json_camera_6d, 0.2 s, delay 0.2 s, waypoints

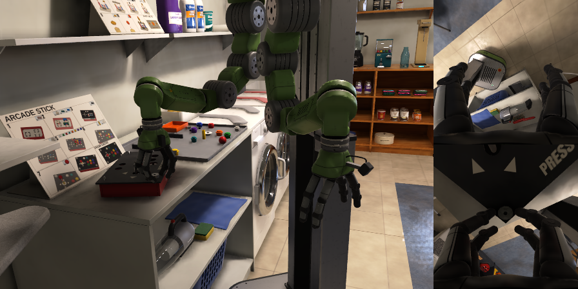R -181 94 1104, 5 95 29, 75 -23 62, 32, tips 19 -24 147, 18 24 146, -18 24 146, -18 -23 146. L 266 151 839, 5 95 29, -81 21 -55, 126, tips 18 74 147, 18 -74 147, -18 -74 147, -18 74 147. Base. Camera 477, -5 -96 -29
{"right": {"position": [-0.181, 0.094, 1.104], "rotation": [-0.662, -0.190, 0.725, 0.748, -0.231, 0.622], "gripper": 0.032, "thumb": [0.019, -0.024, 0.147], "index": [0.018, 0.024, 0.146], "middle": [-0.018, 0.024, 0.146], "ring": [-0.018, -0.023, 0.146]}, "left": {"position": [0.266, 0.151, 0.839], "rotation": [0.583, 0.212, -0.784, -0.811, 0.209, -0.546], "gripper": 0.126, "thumb": [0.018, 0.074, 0.147], "index": [0.018, -0.074, 0.147], "middle": [-0.018, -0.074, 0.147], "ring": [-0.018, 0.074, 0.147]}, "base": [0.000, 0.000, 0.000]}

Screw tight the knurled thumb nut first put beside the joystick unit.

{"right": {"position": [-0.175, 0.089, 1.118], "rotation": [-0.996, 0.070, -0.064, -0.082, -0.292, 0.953], "gripper": 0.032, "thumb": [0.019, -0.024, 0.146], "index": [0.018, 0.024, 0.146], "middle": [-0.018, 0.024, 0.146], "ring": [-0.018, -0.023, 0.146]}, "left": {"position": [0.266, 0.150, 0.839], "rotation": [0.583, 0.211, -0.785, -0.811, 0.208, -0.547], "gripper": 0.126, "thumb": [0.018, 0.074, 0.147], "index": [0.018, -0.074, 0.147], "middle": [-0.018, -0.074, 0.147], "ring": [-0.018, 0.074, 0.147]}, "base": [0.000, 0.001, 0.000]}
